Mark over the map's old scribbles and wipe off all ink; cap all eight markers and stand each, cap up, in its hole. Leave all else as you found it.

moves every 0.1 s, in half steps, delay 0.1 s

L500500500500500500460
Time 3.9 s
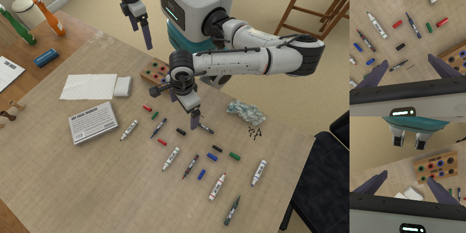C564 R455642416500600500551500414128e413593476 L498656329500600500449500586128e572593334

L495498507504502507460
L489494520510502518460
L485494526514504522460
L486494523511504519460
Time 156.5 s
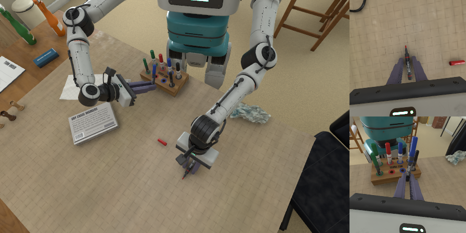C564 R466660363565560546557502418012e403610404 L501680281484596478418499557028e559616355

R461530406454502572500
R458524406454502572500
R460520408454504569500e536438477
R462518414454504566500
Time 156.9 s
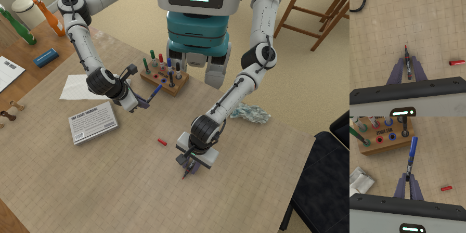C564 R457666343521596518554504416012e409596398 L501680281484596478418499557028e559616355

R463516418456502562500
R467518425461502555500
R477526449472502538500
R488534474483500520500
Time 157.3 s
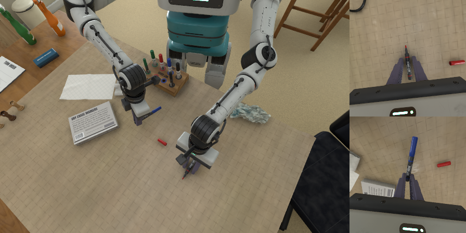C564 R450670326478597489550501414012e419587392 L501680281484596478418499557029e559616355

R495542491494500508500
R499542498e508516493
R501534502500500500500e505512496
R501520502e502506499
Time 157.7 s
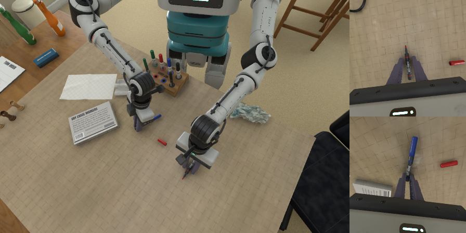C564 R448678324472595484550500413012e422590390 L501680281484596478418499557028e559616355

hold
hold
R500502500
hold
R500502500500500500517
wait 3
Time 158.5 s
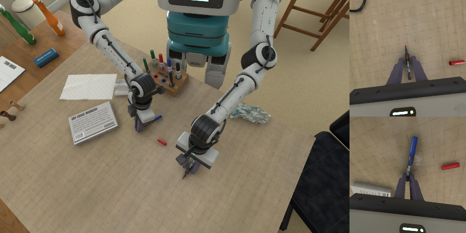C564 R448680324472595484550500414012e422591390 L501680281484596478418499557029e559616355

hold
hold
hold
hold
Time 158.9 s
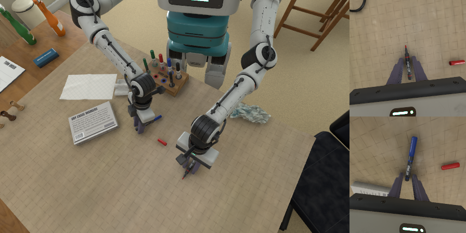C564 R448680324472595484550500414029e422591390 L501680281484596478418499557029e559616355

hold
R500490500
R501478502
R510464505497500505500
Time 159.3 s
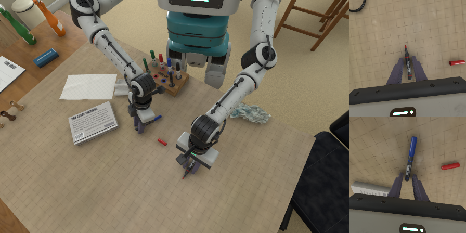C564 R449679324472595484550500414029e422591390 L501680281484596478418499557028e559616355

R522456513494500511500
R548458528487500522500
R568468542482500531500
R572484543482500531500e586474473
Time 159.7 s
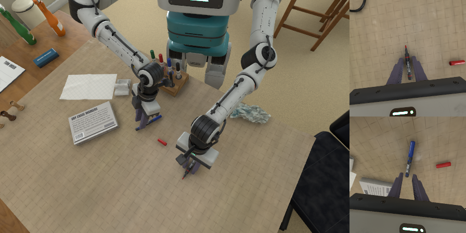C564 R454671327464591479550500414029e426585389 L501680281484596478418500557029e559616355

R560496535485502526500
R537506524492502518500
R516512512497500508500
R505510503
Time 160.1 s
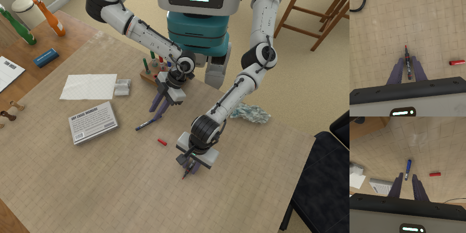C564 R467669335447579470550500413029e442582384 L501680281484596478418499557029e559616355

hold
hold
hold
R500520500
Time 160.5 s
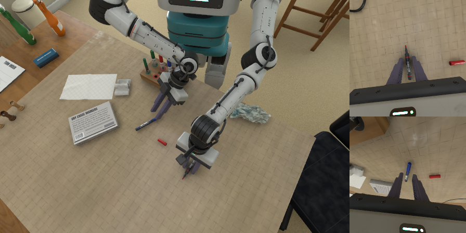C564 R468670335446579469550500413029e443583384 L501680281484596478418499557029e559616355

R501540502
R501544502
R500534500
R498520501
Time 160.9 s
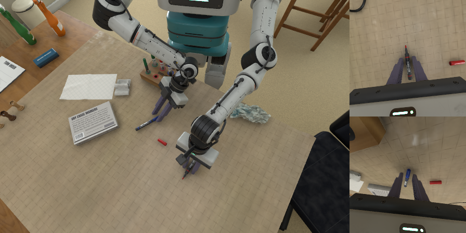C564 R468678336446579469550500413029e444587383 L501680281484596478418499557029e559616355

R500506500
hold
hold
R500502500500500500471
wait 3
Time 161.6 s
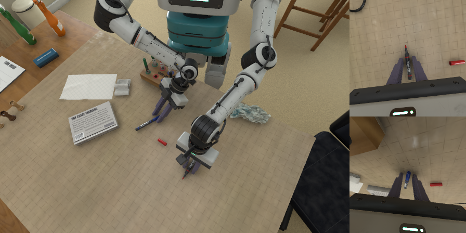C564 R468679336446578469550500413029e444588382 L501680281484596478418499557029e559616355

hold
hold
hold
hold
R498490501
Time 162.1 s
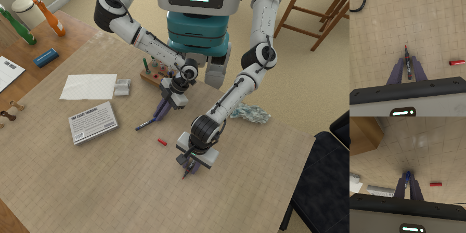C564 R468679335446578469550500413013e444588382 L501680281484596478418499557029e559616355

R500474503502500499500
R502446511501502486500e466458516
R504422526502504472500e431438533
R508404546506508449500
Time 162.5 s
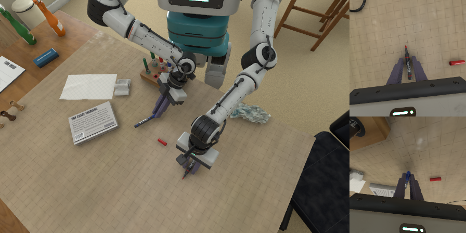C564 R468671337452582470549497413013e441584384 L501680281484596478418499557029e559616355

R512394563511512430500
R515390572516514420500
R517396578519514418500e363510611
R518422579523514419500
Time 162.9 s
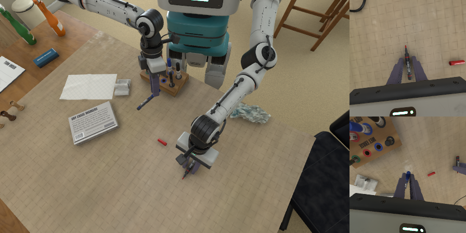C564 R471648351498598479535481408013e412576401 L501680281484596478418499557029e559616355

R517448578527514421500
R517474581536512419500
R515488582538510419500
R511504570535508430500
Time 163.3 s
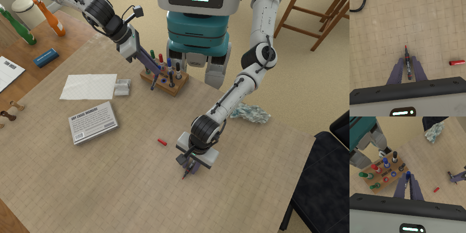C564 R475638369553585496515486402013e390587424 L501680281484596478418499557029e559616355

R506516553528506447500
R505522530516504470500
R502524511506500489500
R501516504
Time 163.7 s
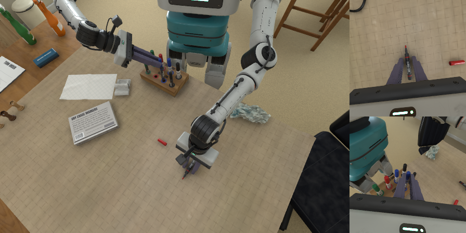C564 R476641379578562506509499400013e384600438 L501680281484596478418499557029e559616355

R500506500501500502500
hold
hold
R500502500
R500504500
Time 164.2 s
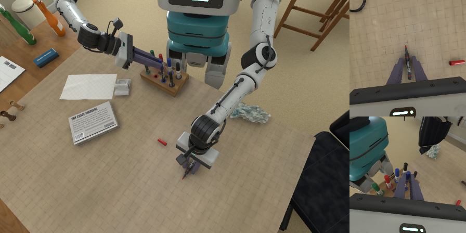C564 R476643379578563507509499400013e384601438 L501680281484596478418499557029e559616355

R500510500
R500514500
R500514500
R500514500
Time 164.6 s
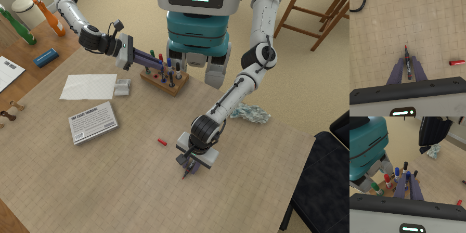C564 R476645379578563507509499400013e384602438 L501680281484596478418499557029e559616355

hold
hold
hold
R497514500502500499500e498498501
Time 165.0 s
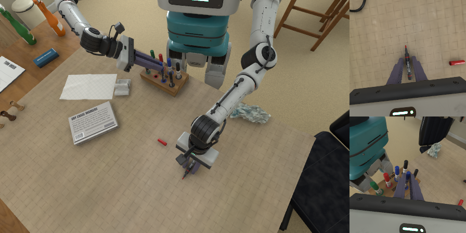C564 R476646379578563507509499400013e384602438 L501680281484596478418499557029e559616355

R497528500
R499530498500500497500
R500528500
R500516500
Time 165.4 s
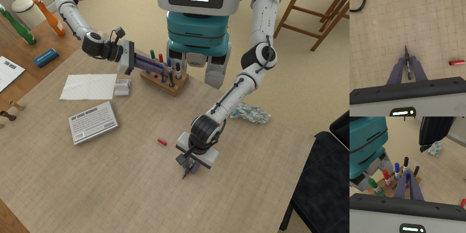C564 R476651379579561507509500400013e384603438 L501680281484596478418499557029e559616355

hold
hold
R500500500500500500516 L500500500500502500471
hold
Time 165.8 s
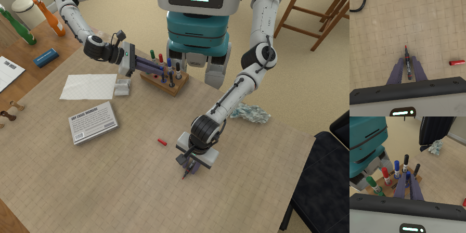C564 R476653378579561507509500400013e384604438 L501680281484596478418499557029e559616355

hold
hold
hold
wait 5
L501500502
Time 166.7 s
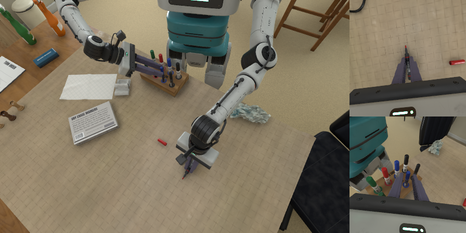C564 R476653378579561507509500400029e384604438 L501680281484596478418499558012e559616355

hold
hold
hold
R493490498 L500488500
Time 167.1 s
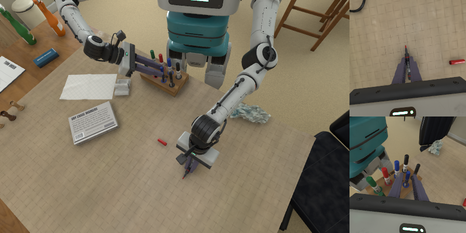C564 R476653378579561507509500400029e384604438 L501680282484596478418499558012e560617354

R486478496 L498474501
R478468490493496501500 L495458507495512504500e534490494
R477466480483488502500 L492454518489526509500e570500492
R486482462467478505500 L490464528482540516500e597522498
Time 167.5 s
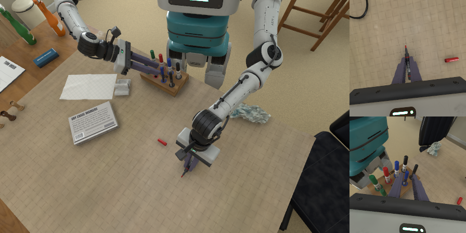C564 R472648377578562506511496401029e383603439 L500673283481595476422500563012e563615354

R495502446451470508500 L485476537476550521500
R503516434440460510500 L481478545466560524500
R507524425432454514500 L478476554456566525500
R507528420429450516500e524506445 L478476557447568525500
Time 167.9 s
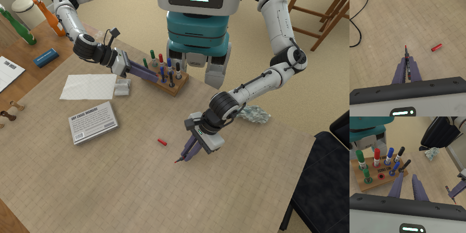C564 R471649364573568501537461416029e386603432 L497667291455584468453508588012e585622355

R507528420431448518500e527504445 L479474558440566525500
R506526421435448519500e526506451 L480472557436558524500
R505524424439448521500e529510451 L481474554435550522500
R505526424439446524500e530504453 L481474554432544519500
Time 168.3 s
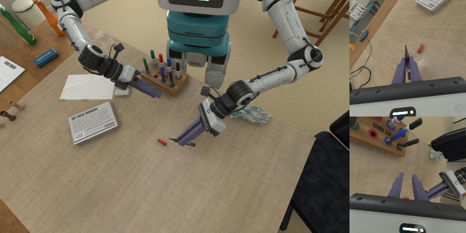C564 R472654347565576492569437465029e391605419 L493662304427557463491545589012e606631364

R506528421439444524500 L485474556429538519500
R506526418441442527500 L488476547441530517500
R506524418441440530500 L491482532458520513500
R504526419444438533500 L496492517477510507500
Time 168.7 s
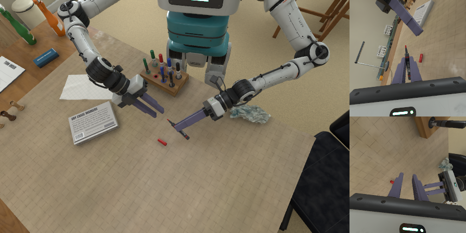C564 R474660329555582483583450526029e399606408 L490656315411529464502581559012e616635372

R504526419448438535500 L498498507
R504528425454442532500e545500461
R505530435460450530500 L500500500500500500500
R502528456471466522500
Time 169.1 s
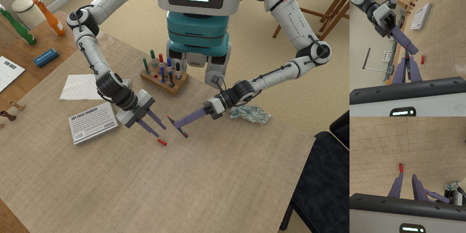C564 R475666313544586475567488574029e410608398 L490656316410524464502584554012e618635373

R500524479485484510500
R499516493494494502500
R499506498
hold
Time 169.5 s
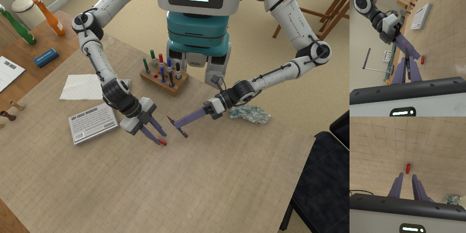C564 R475671308541586471557500582029e414610395 L489656316410524464502584553012e618635373

hold
R500520497
R500540497
R500544500
R500534500
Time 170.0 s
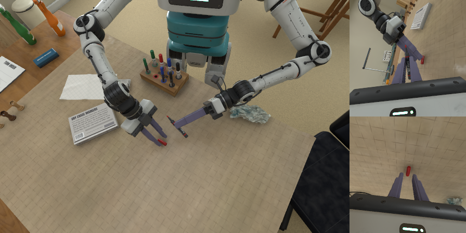C564 R475675308541586471557500582029e414612395 L490656316410524464502585553012e618635373

R500520500
hold
hold
R500504500501502502471
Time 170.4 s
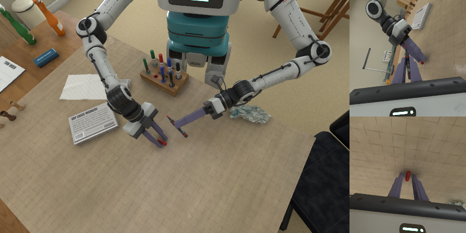C564 R475679308542586471557500582029e415614395 L490655316410524464502585553012e618635373

hold
hold
hold
hold
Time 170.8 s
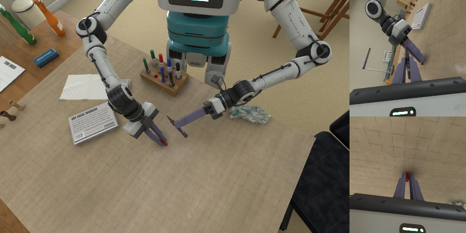C564 R475679308541586471558500581013e415614395 L490656316410524464502585553012e618635373

hold
R498492501
R500476503
R498450513510502499500
R494432526523506499500e503456492 L499500498
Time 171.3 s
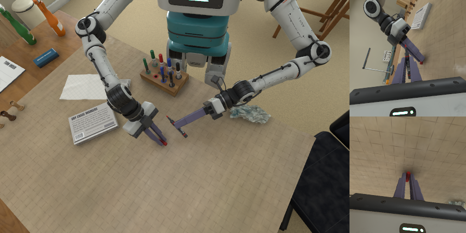C564 R475677308541587471558500581013e414613395 L489656316410524464502584554012e618635373

R488414550545514500500e521440479 L491506492497498500500
R485406571564518500500e536436471 L485510486496494498500
R490418567561518503500 L484512485496492498500
R496440551549514505500 L485510486497492500500
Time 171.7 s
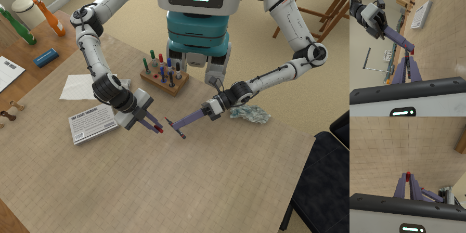C564 R473659318540592494565476572013e418602392 L488657315411524462501585552012e615638373

R505468527532508504500 L491506492
R509488508514504501500 L497502497
R507498499
hold
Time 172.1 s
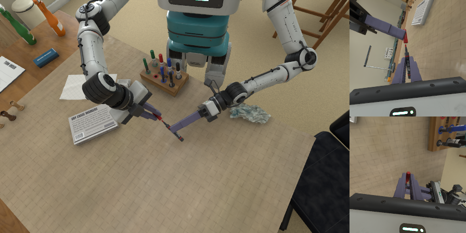C564 R473651325538591515571461559013e426597387 L486658313412524459499586551012e612643375

R500500500500500500500
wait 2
R499500498501500502500 L500500500499500498500
R500500497 L501500502
R505502496 L498498504
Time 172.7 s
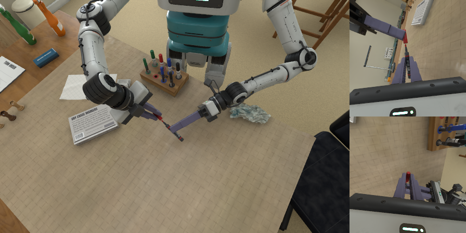C564 R473651325538591515571461558013e427597387 L486658313412524459500586551012e612643375

R505504493 L494496505
R508506491 L489494509
R512506490 L488494510
R511506491 L489494509
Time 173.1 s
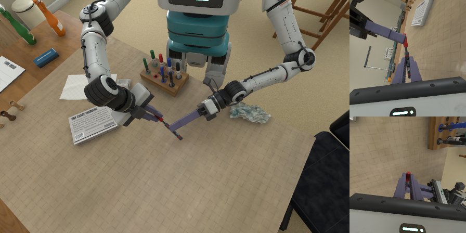C564 R474652323538591515571461558013e430597385 L484657314412524459500586551012e611645375

R509506492 L491494508500500500500
R509504495 L491494508
R509504495 L489492509
R506502498 L492494507
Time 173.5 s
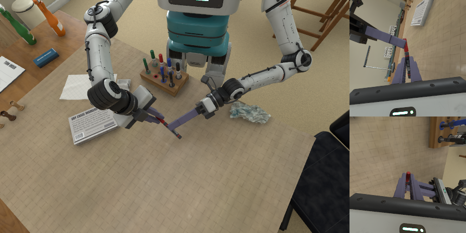C564 R476652322537592516571461558013e434597384 L484657315413526458501586551012e610647376

R503500500 L495496504
R503500500 L497496503
R503500500
hold
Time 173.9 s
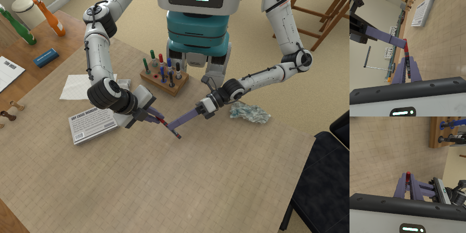C564 R476652322537592515571461558013e432597385 L483657315413525458500586551012e610646376

hold
L497498503500500500517
hold
hold
L498498501498502501500
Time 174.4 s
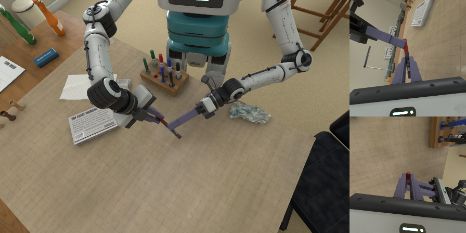C564 R476652322537592515571461558013e432597385 L483657315413525458500586551012e610646376

hold
L502500499
L500500500
hold
hold
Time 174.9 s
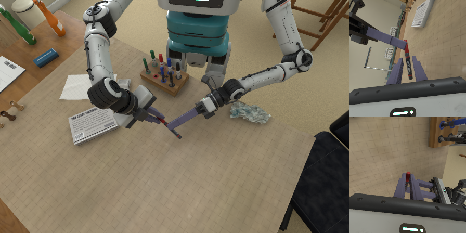C564 R476652322537591515571461558013e432597385 L483657315412524459500586550029e610646376

L510498505
R498500501 L518490508
R494500505504504502500 L523470512
R488498516511508501500 L525450513
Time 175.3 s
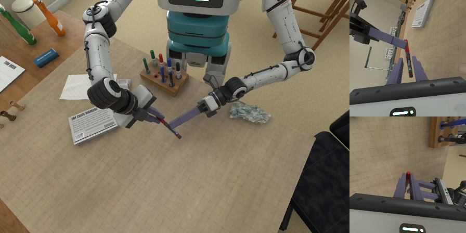C564 R476652323537591515572461558013e432597385 L486655317412524459500586550029e612645376

R484490548528520502500 L516440510
R480482584546532508500e466498516 L507448505
R482474611560540511500e456496522 L501494502
R485468627568544518500 L500542500
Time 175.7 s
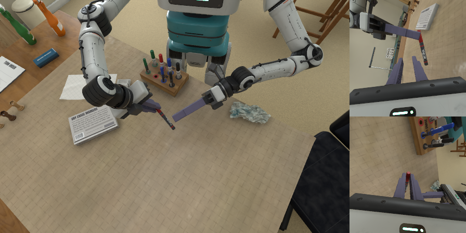C564 R472650336538587531582452532013e428597386 L489644318412524458500586550029e616641376

R487464628569542522500 L499560498
R487464625569538525500 L499546498
R485462627570536532500e458498525 L500528503
R485464627571532536500e458484531
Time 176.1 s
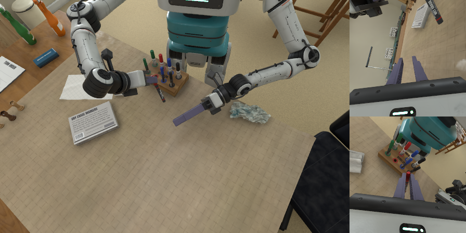C564 R469643363539571559592465482013e417598392 L489655318412524459500586550029e616644378

R487478607560526533500e462488530
R489496581545518527500
R492510546527508516500 L500500497
R497518518512502505500
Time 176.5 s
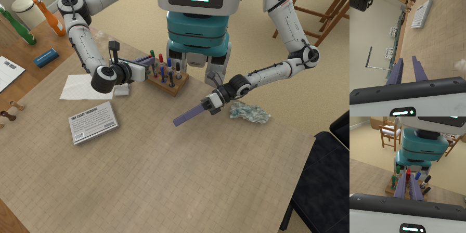C564 R467639384537552577591498458013e408596399 L489655318412524459500586550029e616644378

R501514504504500502500
R501506502
hold
hold
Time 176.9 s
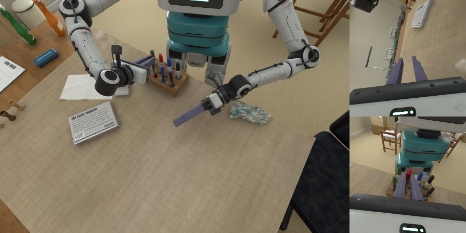C564 R467642385536550578591500458013e408598399 L489655318412524459500586550029e616644378

R502502499
R502506499
R500510500
R500514500
R500516500
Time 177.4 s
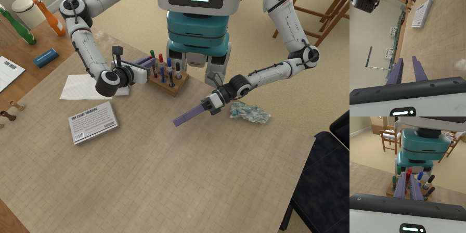C564 R467643385536550578591500458013e408599399 L489655318412524459500586550029e616644378

R500514500
R500508500
hold
hold
